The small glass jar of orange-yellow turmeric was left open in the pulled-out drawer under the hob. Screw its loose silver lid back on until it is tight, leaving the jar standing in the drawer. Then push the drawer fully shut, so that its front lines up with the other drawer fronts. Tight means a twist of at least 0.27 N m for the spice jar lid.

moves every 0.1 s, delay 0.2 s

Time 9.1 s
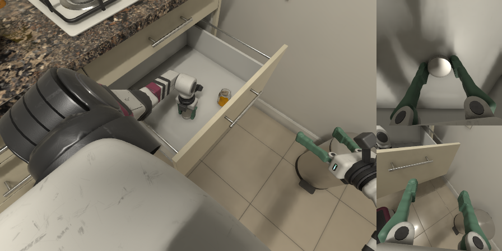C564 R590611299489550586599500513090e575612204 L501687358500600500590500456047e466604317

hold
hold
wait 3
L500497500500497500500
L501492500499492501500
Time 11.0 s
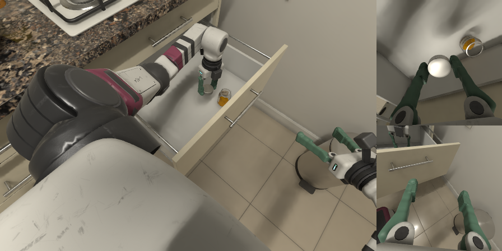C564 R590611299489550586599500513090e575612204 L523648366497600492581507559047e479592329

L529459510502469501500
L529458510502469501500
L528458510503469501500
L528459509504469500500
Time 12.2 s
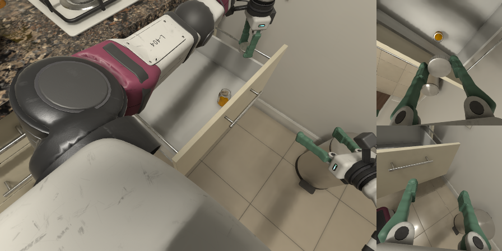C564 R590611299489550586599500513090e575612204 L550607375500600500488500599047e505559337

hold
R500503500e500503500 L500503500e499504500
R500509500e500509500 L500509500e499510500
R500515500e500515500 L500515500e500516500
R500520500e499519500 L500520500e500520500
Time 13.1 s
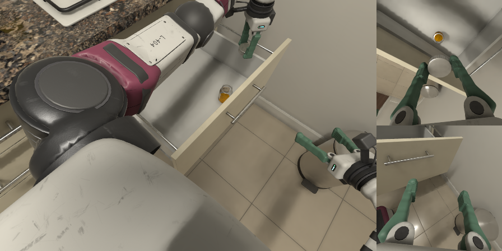C564 R590612299489550586599500513090e575612204 L551609375500600500488500599047e505560337

R500519500e500520500 L500520500e500520500
R500520499e500520500 L500520500e500520500
R500520500e500521500 L500520500e500521500
R500520500e500521500 L500519500e500521500
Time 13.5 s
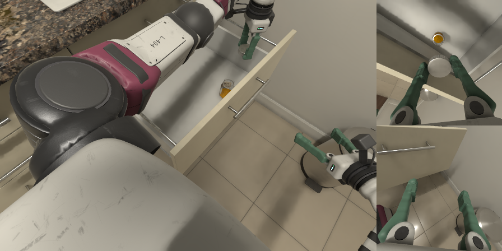C564 R590613299489550586599500513090e574613203 L551609375500600500488500599047e505560337

R500520500e501521500 L500519500e500521500
R500521500e500521500 L500521500e500522500
R500521500e500521500 L500521500e500521500
R500521500e500521500 L500521500e500521500
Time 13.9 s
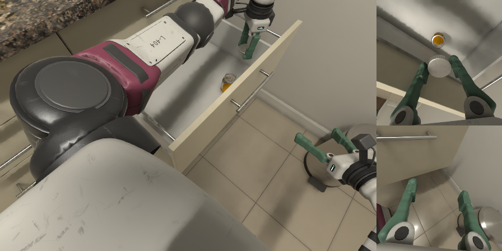C564 R590612299489550586599500513090e574613203 L551609375500600500488500599047e505560337

R499520500e500521500 L500520500e500521500
R499516500e502520500 L500517499e499520500
R500511500e504515501 L500511500e499515501
Re503507500
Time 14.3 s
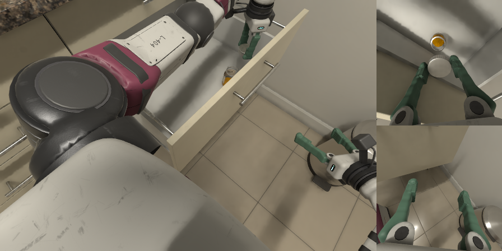C564 R590612299489550586599500513090e574613204 L551609375500600500488500599047e505560337

L500500500
hold
hold
hold
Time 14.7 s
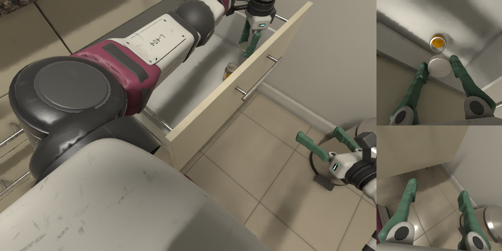C564 R590611299489550586599500513090e576612204 L551607375500600500488500599047e505559337

hold
hold
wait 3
L497504500499500497500
L495508500497500494500
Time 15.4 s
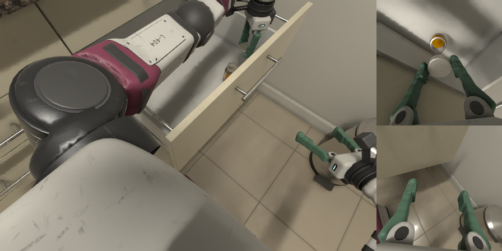C564 R590611299489550586599500513090e575612204 L551608375500600500488500599047e505559337

L491513501495500492500
L489516501494500490500
L489517501494499488500
L489517501495499488500
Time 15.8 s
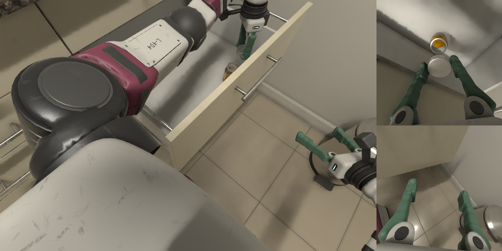C564 R590611299489550586599500513090e575612204 L549611375507600496488505599047e500564338

L491514501496500491500
L493510500497500493500
L497508500498500496500
L500508500
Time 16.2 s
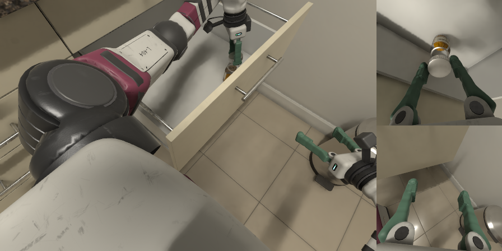C564 R590611299489550586599500513090e576612204 L544618376523597488489514598047e490571339

L501506499
L501505499
L502503499
L504501498
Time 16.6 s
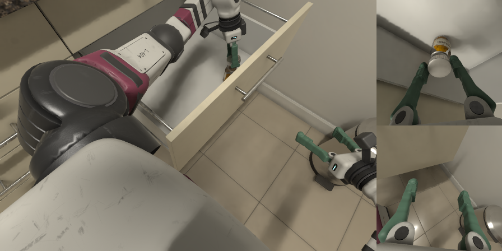C564 R590611299489550586599500513090e575612204 L543621376527595487490517598047e489573339

L505500497
L505500497500500501500
L504501498503500505500
L503502499505500509500
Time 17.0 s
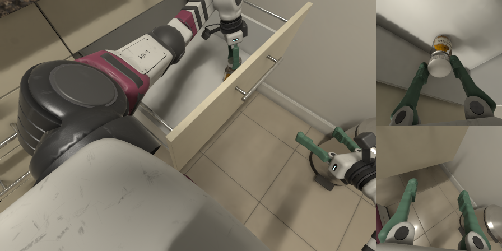C564 R590611299489550586599500513090e575612204 L545622375527595487490517598047e490573338

L502502499506500511500
L500502499506500512500
L500502500506500512500
L499503500505500511500
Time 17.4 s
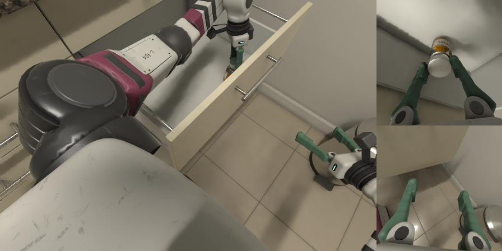C564 R590611299489550586599500513090e575612204 L546623374515599493488509599047e494572337

L499503501503500507500
L497502501
L498501501
hold
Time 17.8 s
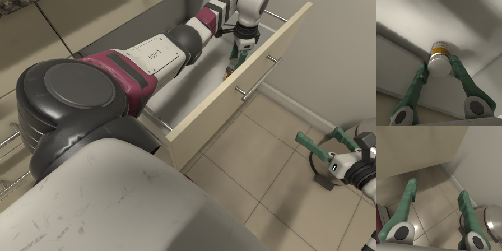C564 R590611299489550586599500513090e575612204 L546624375500600500487500599047e500571336

hold
hold
hold
L500502500
L500503500
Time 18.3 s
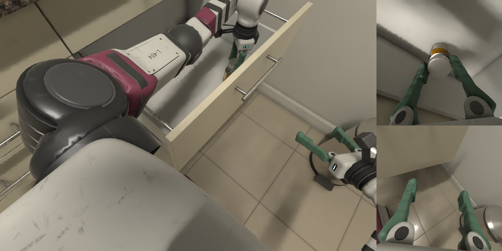C564 R590611299489550586599500513090e575612204 L545624375500600500487500599047e499571336

L500503499
L500503499
L500504500500500500500
hold
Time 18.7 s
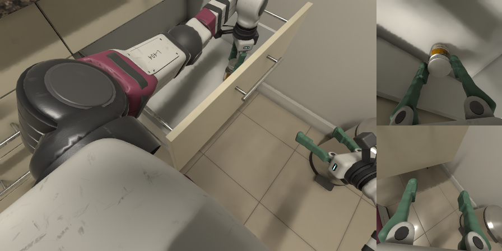C564 R590611299489550586599500513090e575612204 L545625375500600500487500599047e500571336

hold
L500505500
L500507500
L500507500500510500500
L500508500500529500500
L500508499500542501500
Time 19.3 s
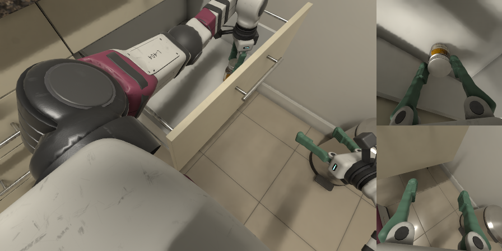C564 R590611300489550586599500513090e576612204 L545625375501600500488500599047e500571336

L499508499500546501500
L499509499500546501500
L498509499500546501500
L498509499500547501500
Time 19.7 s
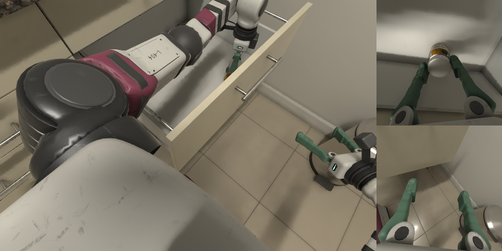C564 R590611300489550586599500513090e576612204 L546625375501600501541499591047e500571336

L498509499499547501500
L498509499499546501500
L498509499500546501500
L498509499500547501500
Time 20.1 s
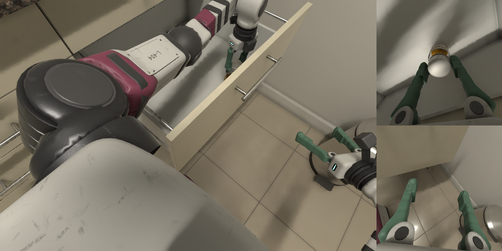C564 R590611300489550586599500513090e575612204 L546625376501600501590498544047e500571336

L498509499500547501500
L497509499499536501500
L497509499499518501500
hold
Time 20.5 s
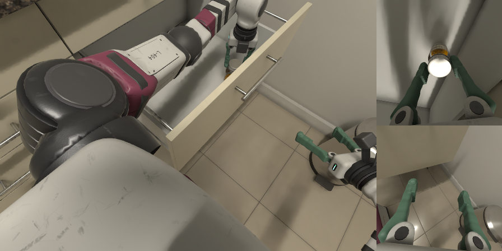C564 R590611300489550586599500513090e575612204 L546625376502600501597499476047e499572336

hold
L497503500
L497496501
R500497504501500499500 L498484502499500500500
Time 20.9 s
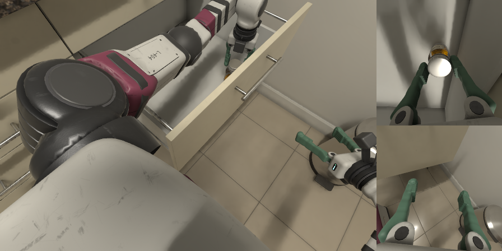C564 R590611300489550586599500513090e575612204 L546625375502600501592499461047e499571336

R499492507502500498500 L500471502499500498500
R497485513503499497500 L500461502499500497500
R496479519505499496500 L500455504499500496500
R495474523506499494500 L501451506498501496500
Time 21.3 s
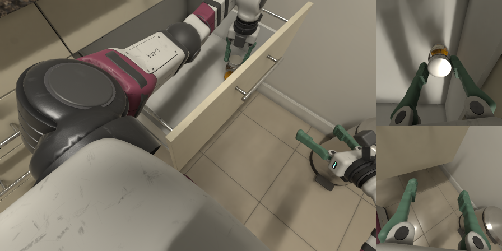C564 R589609301489549587599498513090e575612205 L545619375502600499592498461047e498569337

R494470525507499493500 L502449506499502495500
R494468526507498494500 L503448506500501495500
R494468526507498494500 L504449506500501495500
R494469526507499493500 L505449504500502495500
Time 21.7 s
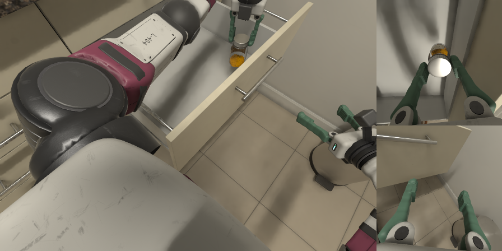C564 R587598311492542590598489514090e575611216 L546598378509600498591491460047e497559340

R494469526507499493500 L506449503501502494500
R493468526507499494500 L508450499501502494500
R493467526507499494500 L512451495500502493500
R494468526507500493500 L518457488499502492500
